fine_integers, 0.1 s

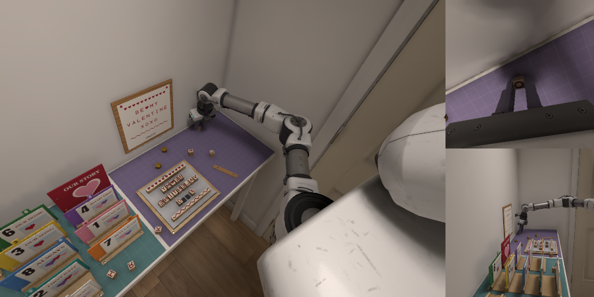R 885 -112 25, 21 1 -98, 3 -100 -1, 19. Base. Camera 218 287 780, 50 -43 -75, -52 -85 14
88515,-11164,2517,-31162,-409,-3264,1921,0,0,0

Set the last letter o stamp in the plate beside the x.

88439,-11161,2671,-31164,-406,-3257,0,-18,-15,-3
